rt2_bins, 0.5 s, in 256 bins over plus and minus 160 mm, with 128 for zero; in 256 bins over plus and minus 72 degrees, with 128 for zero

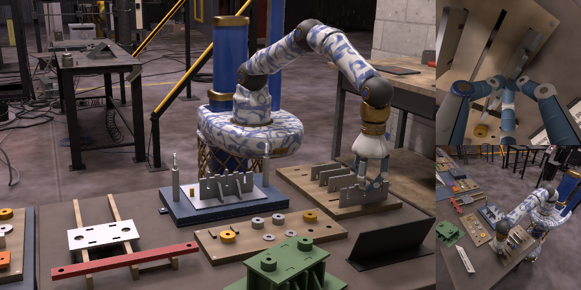R 660 61 889, 0 0 -100, 100 1 0, 0, tips 0 -12 146, 4 3 145, -6 3 145. Base. Camera 1561 -680 1388, -89 32 -33, 34 94 0

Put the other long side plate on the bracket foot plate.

0 121 110 197 128 129 127 217 128 128 128 128 128 128 128 128 128 128 128 128
